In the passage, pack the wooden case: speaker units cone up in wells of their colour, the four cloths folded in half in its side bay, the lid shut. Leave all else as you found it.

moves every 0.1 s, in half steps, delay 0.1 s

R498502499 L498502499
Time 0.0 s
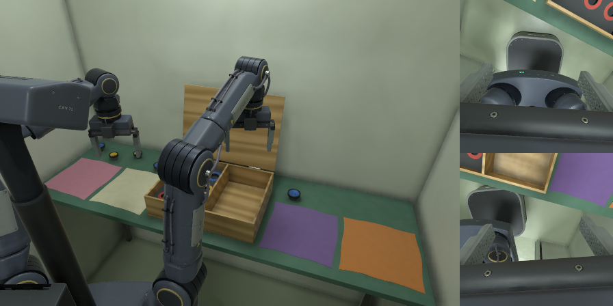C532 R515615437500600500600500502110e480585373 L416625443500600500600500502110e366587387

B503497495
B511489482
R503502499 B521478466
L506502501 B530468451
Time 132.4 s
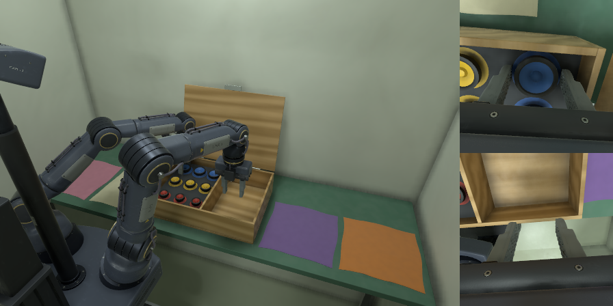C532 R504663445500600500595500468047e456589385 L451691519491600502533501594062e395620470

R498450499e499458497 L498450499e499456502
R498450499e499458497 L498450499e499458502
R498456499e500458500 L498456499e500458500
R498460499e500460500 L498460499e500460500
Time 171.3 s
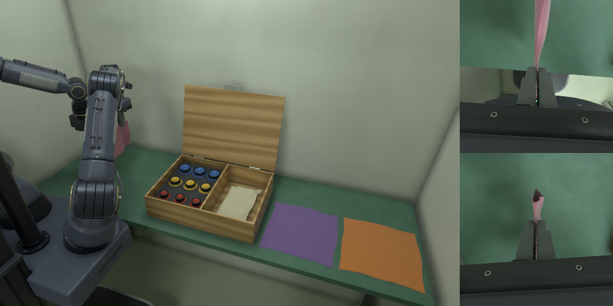C532 R381651544500600500595500467002e405580470 L366651501500600500594500467002e306557466

B500480500
R504500498 B500471500
B500463500
B500456501
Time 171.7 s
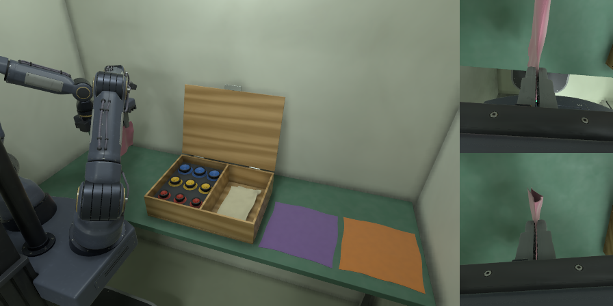C532 R390651541500600500595500467002e416580466 L375651498500600500594500467002e317557462

B500450501
B500444500
B500439500
B500434501
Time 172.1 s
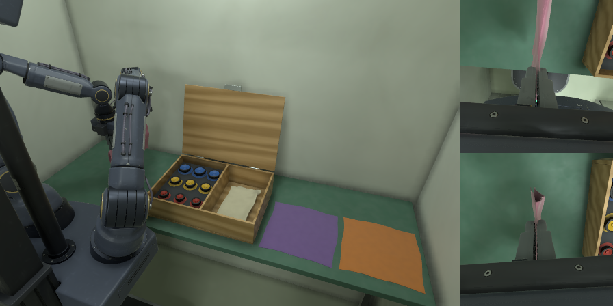C532 R408651535500600500595500468002e431580461 L393651492500600500594500467002e333557457

B500432501
B500429500
B500427500
B500429500
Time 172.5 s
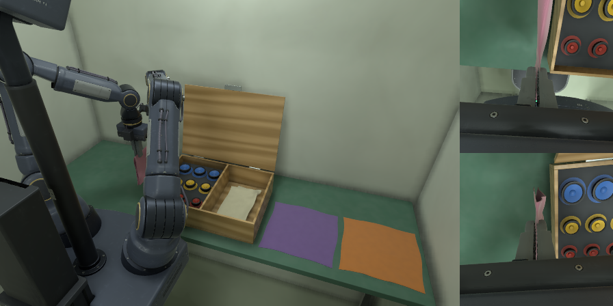C532 R435651525500600500595500468002e459580451 L420651482500600500595500467002e360557447

B500429501
B500430501
B499433500
B499437500
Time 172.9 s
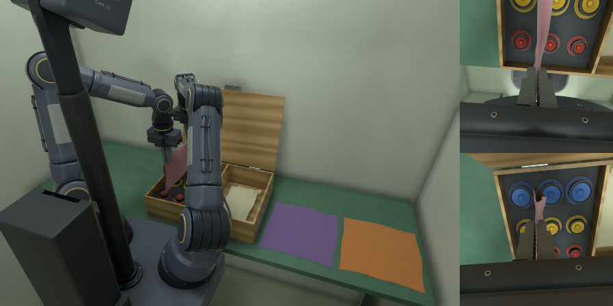C532 R463651515500600500595500468002e487580442 L449651472500600500595500468002e388557437

B500443500
B500449500
B500456500
B500462500
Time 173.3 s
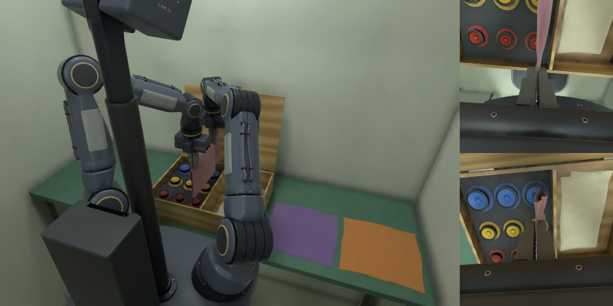C532 R487651507500600500595500468002e510580433 L472651464500600500595500468002e412557428

B500469500
B500478500
B500487501
hold
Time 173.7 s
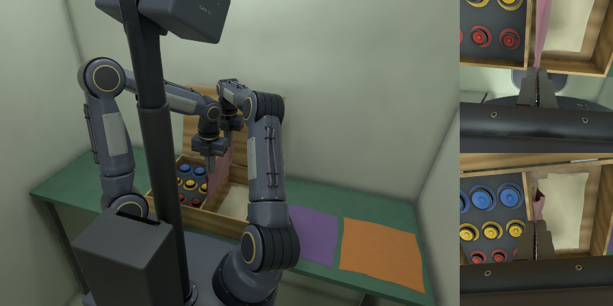C532 R500651502500600500595500468002e523580429 L485651459500600500595500468002e425557424

hold
hold
hold
hold
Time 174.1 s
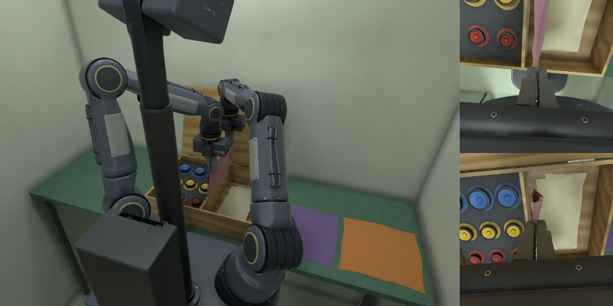C532 R500651502500600500595500468002e524580428 L486651459500600500595500468002e426557424

hold
hold
R499502497
R499508497 L499508497
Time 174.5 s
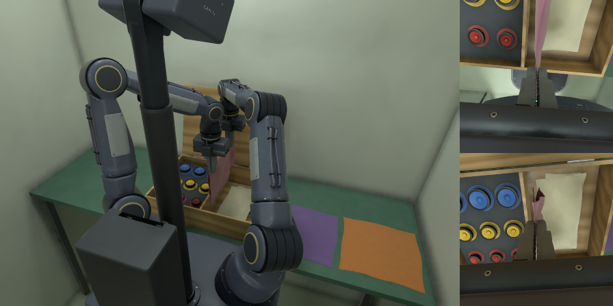C532 R500651502500600500595500468002e524580428 L486651459500600500595500468002e426557424

R498516499500502500500 L498518499
R500526500 L498526499
R500532500 L498532499
R498534499 L498534499
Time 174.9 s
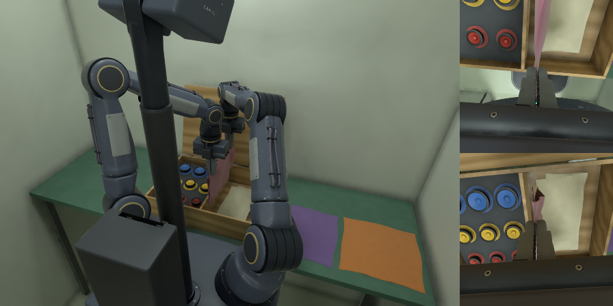C532 R500654502500600500594500467002e524581429 L486654459500600500595500468002e427558424

R498534499 L497534501
R498534499 L497534501
R498534499 L498534499
R498534499 L498534499
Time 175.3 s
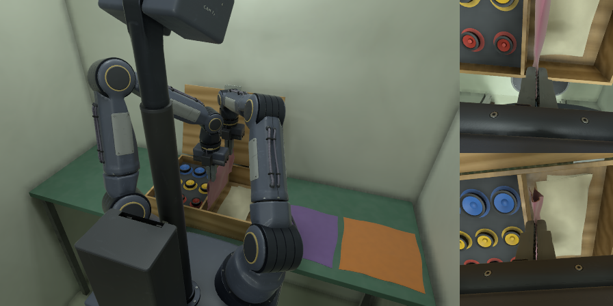C532 R500661502500600500594500467002e524582431 L485661459500600500595500468002e430558427

R500534500 L498534499
R500534500 L498534499
R498532499 L498532499
R498534499 L498534499
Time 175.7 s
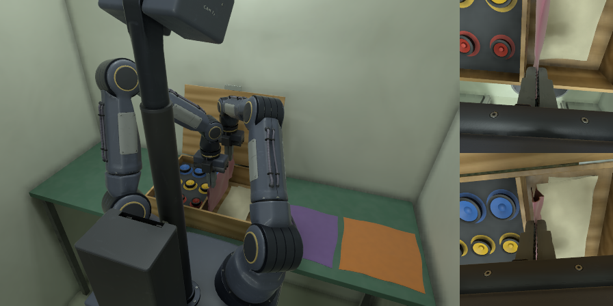C532 R500669503500600500594500467002e524585432 L485668459500600500595500468002e434559430

R500532500 L501534498
R505532496502500501500 L507532497502502501500
R510532495502500504500 L510532495502502504500
R516528493503500507500 L514530492503500507500
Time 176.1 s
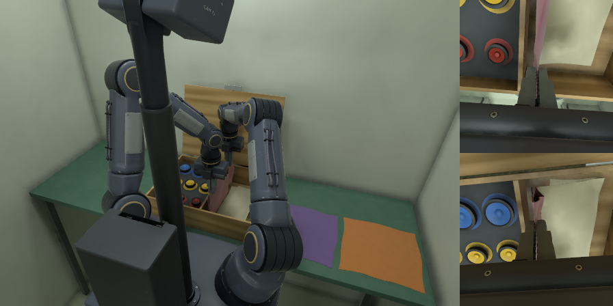C532 R500676502500600500594500467002e523587434 L485675460499600500595501467002e438561433

R519526493502500508500 L519528493503500507500
R517526492503500507500 L519526493503500507500
R520526491503500507500 L519526493503500507500
R520526491503500507500 L520526491503500507500
